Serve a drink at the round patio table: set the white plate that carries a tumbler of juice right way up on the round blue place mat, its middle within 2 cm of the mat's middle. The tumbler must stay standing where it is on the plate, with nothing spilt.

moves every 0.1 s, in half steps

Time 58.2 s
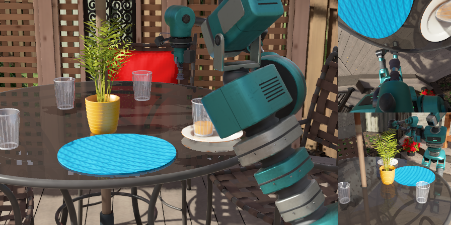C515 R510587667500600500553500585040e566560705

hold
R508504509500506500500
R522512524500516500500
R543522548500528500500
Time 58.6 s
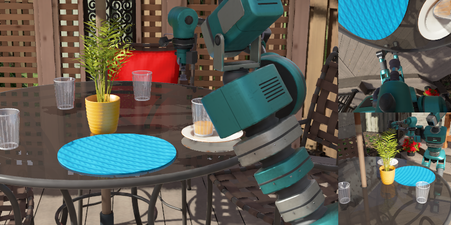C515 R513589671500600500560500580040e569561706

R563532571500542500500
R577542586500550500500
R580550591500552500500
R580554591500550500500
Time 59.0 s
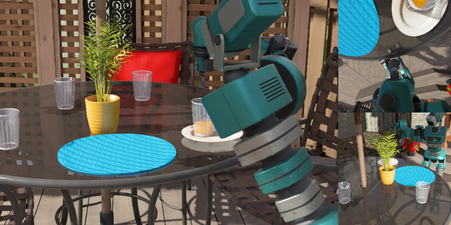C515 R530599690499600500585501553040e591574707

R580560591501548497500
R577566586501544497500
R571572580502538499500
R560576568502532499500
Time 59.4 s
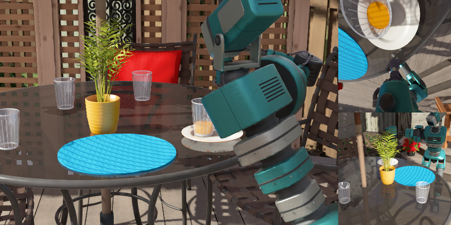C515 R546615708500600499597500523040e612586700

R546576553502524499500
R530566535501516502500
R517554520501510502500
R508538509502506499500e509512492
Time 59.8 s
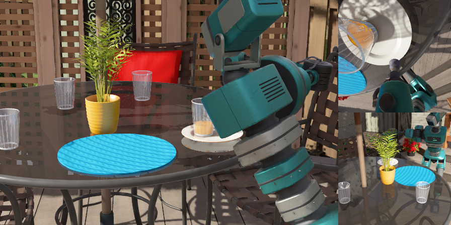C515 R553628715500600500599500512040e619590695

R502524503
R500512500500502500500
hold
hold
R498502501
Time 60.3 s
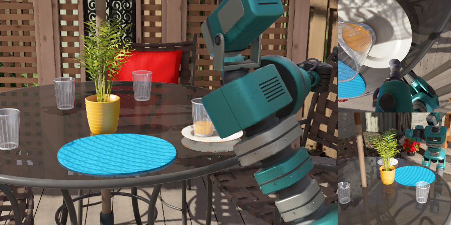C515 R553631715500600500599500510040e620591695

R495510503
R492520503
R489534502
R489544505
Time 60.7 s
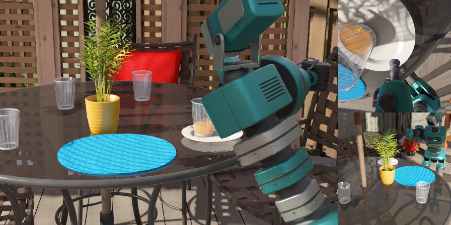C515 R551635715500600500599500510040e618591696

R492550503
R496550500
R498546501
R500540500
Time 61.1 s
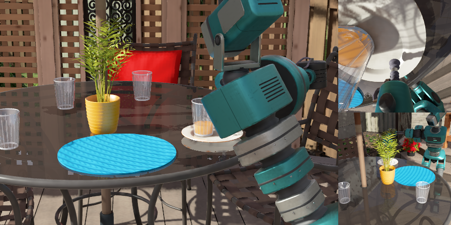C515 R550646716500600500599500510040e616590697

R500532500
R500524500
R500514500
R500506500
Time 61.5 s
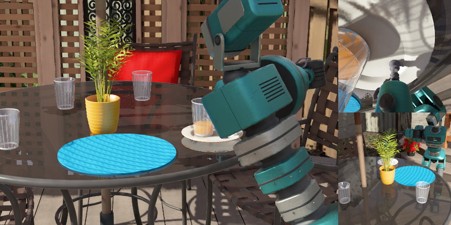C515 R550652716500600500599500510040e616590698

R500504500
hold
hold
R500502500500500500460
hold
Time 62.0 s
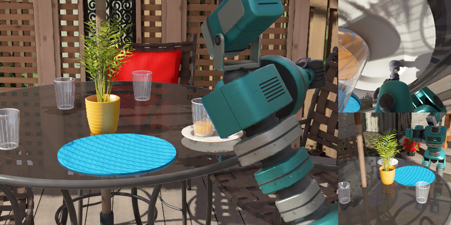C515 R550652716500600500599500510040e616590698

hold
hold
hold
hold
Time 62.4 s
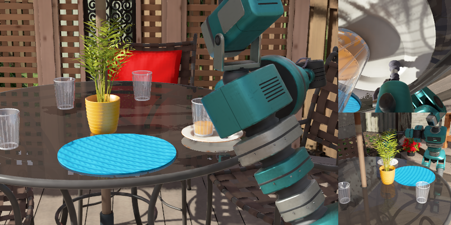C515 R550652716500600500599500510000e616590698

R500496500
R500488500
R500482500
R500484500
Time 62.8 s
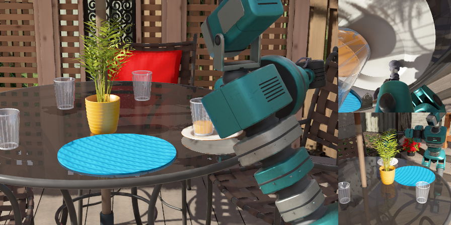C515 R550650716501600500599500510000e616590698

R500490500
R500494500501500502500
hold
hold
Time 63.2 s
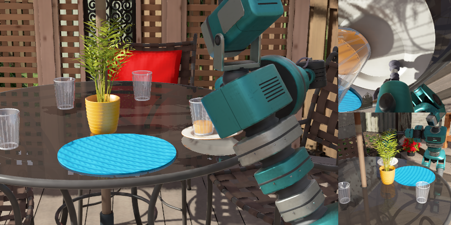C515 R550649716500600500599500510000e616590698

R496498493501508502500
R490498485501518502500
R483496473501532502500
R473496462501546502500
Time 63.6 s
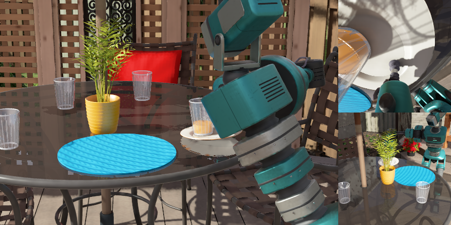C515 R547649712500600500600500491000e615590698

R464498454501558502500
R454500454498566501500
R445498459498570501500
R440498465501572502500
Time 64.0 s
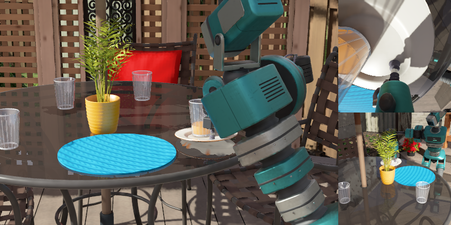C515 R536649702500600500583500444000e606588703

R435498473501574502500e429482529
R432498479500574500500e421478525
R430496488501572502500
R430498491501570502500
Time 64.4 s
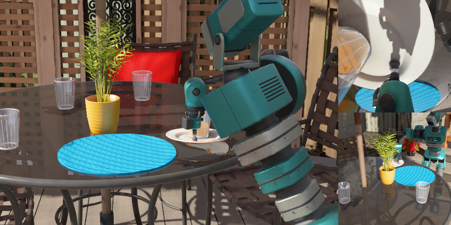C515 R521649698500600500540500408000e590584709

R427498494501568502500
R426498495502566499500
R424496492502560499500e420488501
R420496487501554502500e414488496
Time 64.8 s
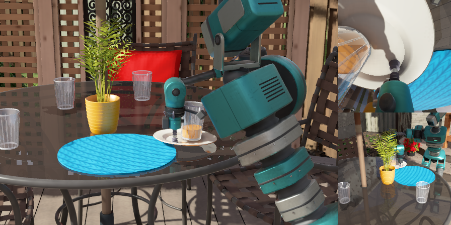C515 R504649697500600500493500400000e572583710

R419496481501544502500
R421496477502534499500
R419496471502526499500
R419498467500518500500
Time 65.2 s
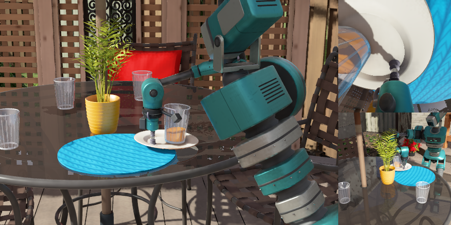C515 R486649691500600500468500405000e553582707

R420498464500512500500
R421494463503508501500
R422494460501506502500
R423496462500504500500
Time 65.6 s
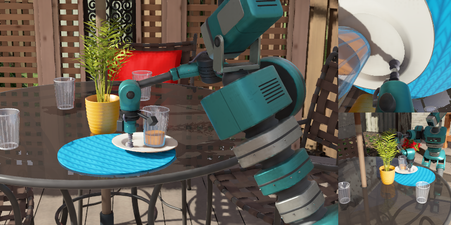C515 R468648683499600500462499408000e536584700

R428498463502502499500
R434498464
R443498470501502502500
R453500475
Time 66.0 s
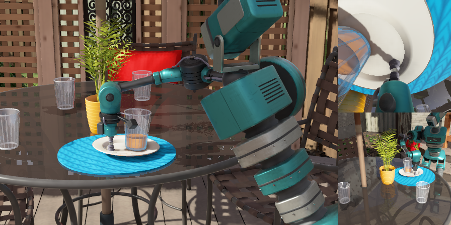C515 R454648676499600500461500408000e522587690

R464502481
R472506487
R484506494
R493506497
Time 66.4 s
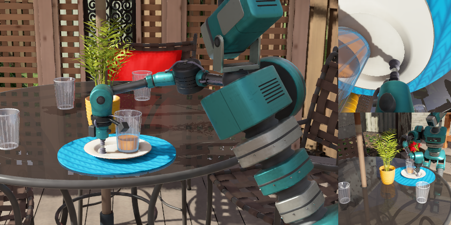C515 R449650673499600500461500408000e517589684

R496504498
R499504498500500500500
hold
hold
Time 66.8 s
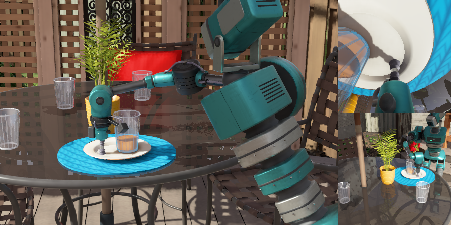C515 R448650673499600500461500408000e516589683

R500504500499502498530
hold
R500504500500500500500
hold
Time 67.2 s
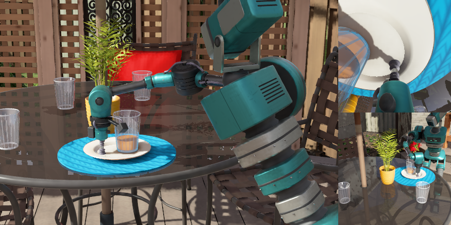C515 R448650673500600500460500408040e516590683

hold
hold
R501500502
R500490500
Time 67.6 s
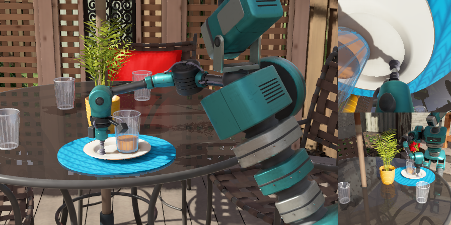C515 R448650673500600500460500408040e516590683

R500474500
R500452496
R499432491
R497416485
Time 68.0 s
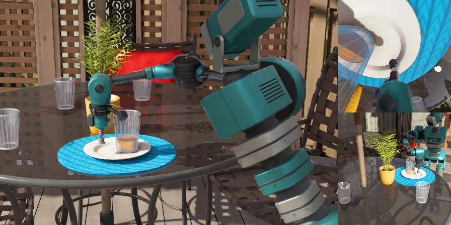C515 R448638672500600500460500408040e517584683

R496410479
R495408470
R494412466
R494424466
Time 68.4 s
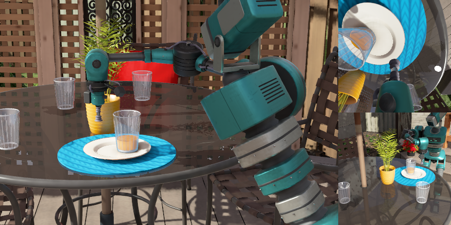C515 R447618665500600500460500408040e516574681

R494440468
R495462477
R499480487
R500492496
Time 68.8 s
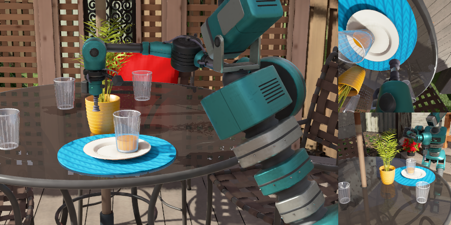C515 R446611661500600500460500408040e514570677

hold
hold
hold
hold
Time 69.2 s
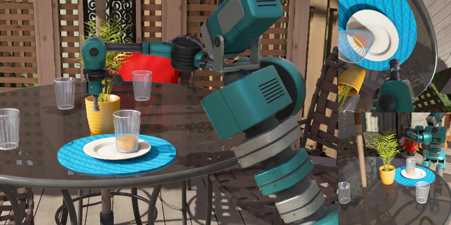C515 R446611661500600500460500408040e514570677

hold
hold
hold
hold
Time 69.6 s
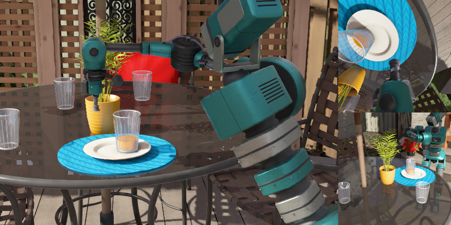C515 R446611661500600500460500408040e514570677

done
